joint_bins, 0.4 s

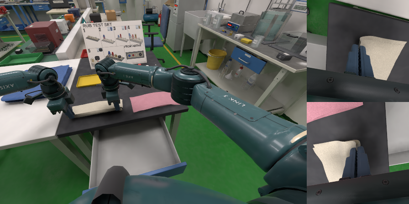R joints 81 -6 -88 45 -99 85 -39, 561 40 839, 1 0 -100, -100 0 -1, 2. L joints 94 35 -112 73 -81 72 -55, 563 244 838, 1 0 -100, 100 0 1, 2. Torso joints 347. Base. Camera 110 -20 1279, 70 -18 -69, -25 -97 0

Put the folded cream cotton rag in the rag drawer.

150 162 140 175 143 156 140 0 152 118 140 139 140 158 147 0 128 128 128 128
